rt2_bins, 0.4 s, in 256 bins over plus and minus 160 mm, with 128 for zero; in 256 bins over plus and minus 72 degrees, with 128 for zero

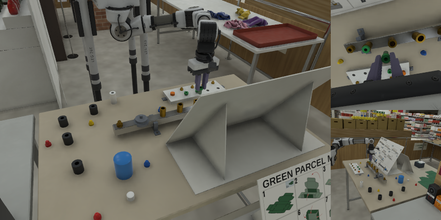R 713 195 989, -1 1 -100, 3 -100 -1, 20. Base. Camera 1413 -265 1482, -73 32 -60, 39 92 2

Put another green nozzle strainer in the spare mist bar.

0 137 115 121 128 128 126 229 128 128 128
